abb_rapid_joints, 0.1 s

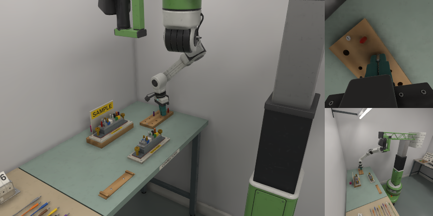R joints 78 72 -127 58 -96 51 -73, 660 -402 833, -6 -12 -99, -90 44 0, 7. Torso joints 608. Base. Camera -170 939 1614, 48 -77 -43, -85 -53 -1
MoveAbsJ [78.1,72.4,-127.3,57.7,-95.9,51.3,-73.2], vmax, fine, tool0;
g_MoveTo 6.6;
Set_torso [608.5];
Set_base [0.0,0.0,0.0];

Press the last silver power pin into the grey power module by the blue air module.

MoveAbsJ [78.1,72.4,-127.3,57.6,-95.9,51.3,-73.2], vmax, fine, tool0;
g_MoveTo 0.4;
Set_base [0.1,0.0,0.0];
